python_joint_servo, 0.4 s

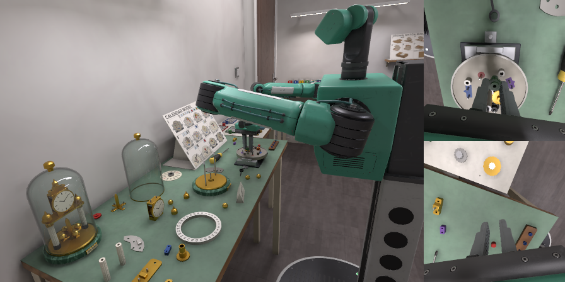R joints 60 77 -56 109 -95 96 -90, 499 -473 954, 0 0 -100, -86 -50 0, 18. L joints 101 -5 -106 92 -79 73 -6, 463 -160 927, 0 0 -100, 99 -16 0, 19. Torso joints 608. Base. Camera 110 935 1383, 42 -84 -34, -90 -42 -7
right.servo_j([1.045, 1.349, -0.974, 1.909, -1.655, 1.681, -1.577])
right.gripper.move(0.018)
left.servo_j([1.767, -0.082, -1.845, 1.602, -1.377, 1.277, -0.100])
left.gripper.move(0.019)
torso.move(0.608)
base.move(0.000, 0.000, 0.000)

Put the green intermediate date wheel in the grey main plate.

left.servo_j([1.756, -0.083, -1.855, 1.602, -1.387, 1.269, -0.098])
left.gripper.move(0.000)
